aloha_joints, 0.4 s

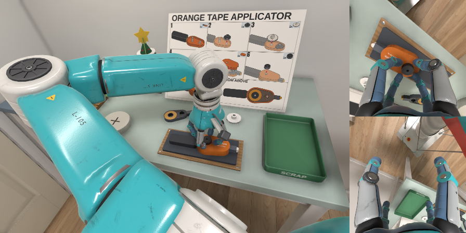R joints 108 21 -68 107 106 -90 19, 286 43 152, 0 0 -100, 0 100 0, 126, tips 0 -73 123, 72 0 123, 0 72 123, -72 0 123. L joints 22 100 -21 130 -84 81 -130, 319 417 49, 0 0 -100, -99 -12 0, 35, tips 0 24 123, 24 0 123, 0 -24 123, -24 0 123. Torso joints 352. Camera 17 249 465, 55 49 -68, 57 -81 -12
[0.392, 1.745, -0.370, 2.266, -1.470, 1.416, -2.275, 0.27, 0.000, 0.024, 0.123, 0.024, 0.000, 0.123, 0.000, -0.024, 0.123, -0.024, 0.000, 0.123, 1.892, 0.373, -1.195, 1.868, 1.849, -1.572, 0.333, 1.00, 0.000, -0.073, 0.123, 0.072, 0.000, 0.123, 0.000, 0.072, 0.123, -0.072, 0.000, 0.123, 0.352]

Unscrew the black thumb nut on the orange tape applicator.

[0.381, 1.741, -0.352, 2.265, -1.469, 1.421, -2.874, 0.07, 0.000, 0.016, 0.123, 0.017, 0.000, 0.123, 0.000, -0.016, 0.123, -0.016, 0.000, 0.123, 1.892, 0.373, -1.195, 1.869, 1.849, -1.572, 0.333, 1.00, 0.000, -0.073, 0.123, 0.072, 0.000, 0.123, 0.000, 0.072, 0.123, -0.072, 0.000, 0.123, 0.352]
